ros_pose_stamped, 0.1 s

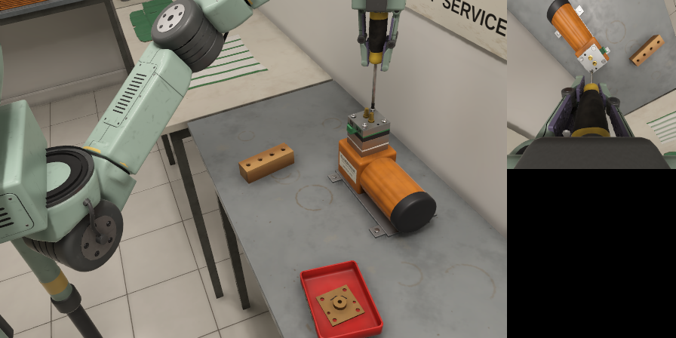R 798 90 273, 1 1 -100, -77 64 0, 24. Base. Camera 375 -552 665, 19 74 -64, 93 -34 -11
pose: {position: {x: 0.7976, y: 0.0896, z: 0.2729}, orientation: {x: -0.426, y: 0.905, z: 0.003, w: 0.008}}
gripper: {position: 0.0242}
base: {forward: 0.0000, left: 0.0000, turn_left: 0.000}

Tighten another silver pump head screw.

pose: {position: {x: 0.7986, y: 0.0898, z: 0.2700}, orientation: {x: -0.190, y: 0.982, z: 0.002, w: 0.004}}
gripper: {position: 0.0000}
base: {forward: 0.0001, left: 0.0000, turn_left: 0.000}
